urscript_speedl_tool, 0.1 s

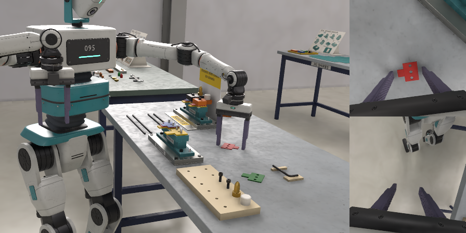R -368 393 1251, 0 100 0, 93 0 37, 70. L 245 534 1496, 0 100 0, -93 0 37, 89. Base. Camera 546, 1 28 96, 100 -5 0

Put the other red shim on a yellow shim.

speedl(in_tool([0.000, 0.000, 0.000, 0.00, 0.00, 0.00]), a=5) # right
rq_move(115) # right
speedl(in_tool([0.000, 0.000, 0.004, 0.00, 0.00, 0.00]), a=5) # left
rq_move(153) # left
set_base([0.000, 0.000, 0.00])
